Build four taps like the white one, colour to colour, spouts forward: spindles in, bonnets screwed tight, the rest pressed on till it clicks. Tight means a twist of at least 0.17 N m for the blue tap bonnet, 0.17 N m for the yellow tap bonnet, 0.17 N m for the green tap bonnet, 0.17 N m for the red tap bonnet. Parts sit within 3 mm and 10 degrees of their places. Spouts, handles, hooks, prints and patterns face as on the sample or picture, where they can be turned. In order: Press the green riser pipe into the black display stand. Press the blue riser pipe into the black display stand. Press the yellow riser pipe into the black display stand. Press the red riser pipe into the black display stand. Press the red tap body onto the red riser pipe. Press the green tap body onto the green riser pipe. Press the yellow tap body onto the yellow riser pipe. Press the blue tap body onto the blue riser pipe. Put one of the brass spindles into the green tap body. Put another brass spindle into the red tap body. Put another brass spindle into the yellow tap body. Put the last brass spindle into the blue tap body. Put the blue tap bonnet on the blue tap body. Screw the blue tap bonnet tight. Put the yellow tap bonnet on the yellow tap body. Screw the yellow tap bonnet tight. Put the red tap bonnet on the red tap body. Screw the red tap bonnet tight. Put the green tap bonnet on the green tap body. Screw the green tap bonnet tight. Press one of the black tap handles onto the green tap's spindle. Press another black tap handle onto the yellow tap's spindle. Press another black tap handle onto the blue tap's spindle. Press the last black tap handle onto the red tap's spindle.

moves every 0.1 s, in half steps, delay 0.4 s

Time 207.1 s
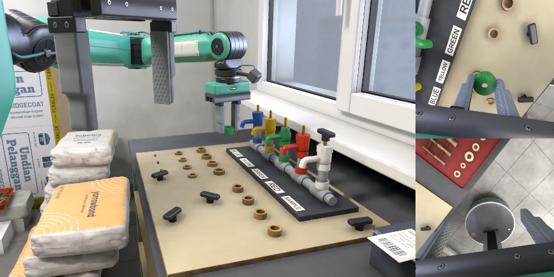C517 R480519331500600499459499409110e415474264 L512561476499600501420500440032e440512537

L589472519500420496500
L569484515500444498500
L541496510500470498500
L518504504
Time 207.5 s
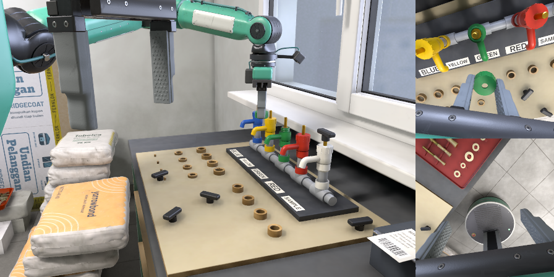C517 R480519331500600499459499409110e415474264 L535552482499600501493501400032e453481527

L502504500
hold
L496498500
hold
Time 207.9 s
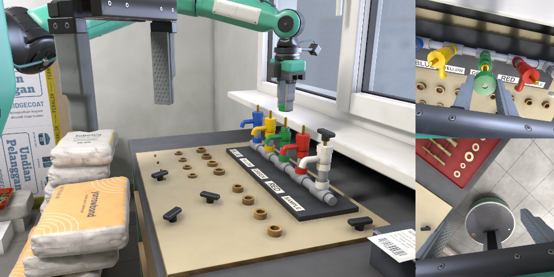C517 R480519331500600499459499409110e415474264 L549550485500600501529501404032e463472516

L496500500
L496514500498500502500
L496528502
L496530502
L496526500
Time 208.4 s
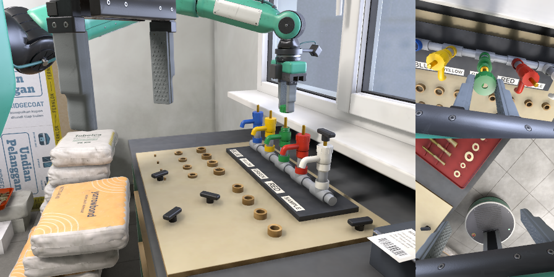C517 R480519331500600499459499409110e415474264 L549551485500600501528501404032e464472516

L496524500
L496522500
L496522500
L498520500500508500500
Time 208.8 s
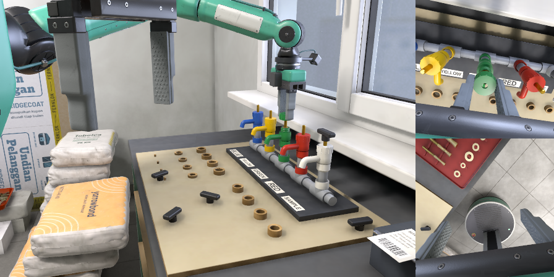C517 R480519331500600499459499409110e415474264 L549557485499600500528500404032e465474515

L498510500500544500500
L496504500500584500500
L496504500500602500500
L496504500500604500500
